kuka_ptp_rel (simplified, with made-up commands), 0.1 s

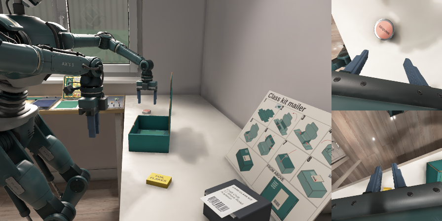R joints 91 68 -104 129 82 -81 68, 341 -260 144, 0 -1 -100, 11 99 -1, 24. L joints 95 53 -120 84 97 -64 -77, 501 353 85, 1 -1 -100, 97 -26 1, 82. Torso joints 385. Base. Camera 526 -1005 441, 6 96 -29, 100 -5 2

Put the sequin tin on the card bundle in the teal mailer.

R: PTP_REL {A1 -0.40, A2 -0.06, A3 -0.28, A4 -0.12, A5 -0.52, A6 0.43, A7 0.04}
L: PTP_REL {A1 0.12, A2 1.03, A3 -1.31, A4 -1.35, A5 0.46, A6 1.06, A7 -3.16}
SET_torso({t1 3.4})
